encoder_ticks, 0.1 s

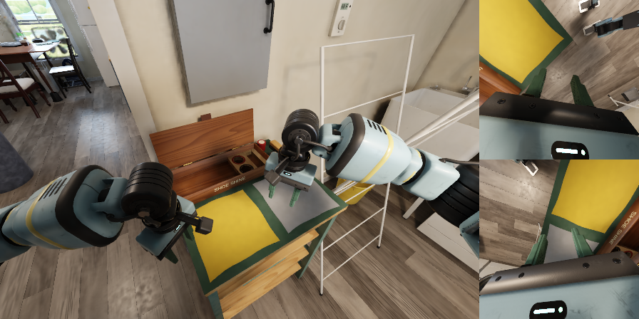R joints 92 35 -73 103 -98 99 -82, 462 -147 201, -2 4 -100, 53 85 3, 48. L joints 83 35 -74 125 -105 100 -38, 363 115 168, 2 -5 -100, -84 54 -4, 48. Torso joints 480. Base. Head -4 40. Camera 145 -7 611, 76 -6 -64, -8 -100 0
3091,2447,1214,3225,938,3173,1118,48,2994,2452,1212,3465,851,3183,1610,48,480,0,0,2048,1999,2505

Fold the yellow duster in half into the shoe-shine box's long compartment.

3100,2412,1220,3169,938,3174,1176,48,3001,2434,1238,3418,862,3193,1724,49,480,0,0,2048,1999,2505
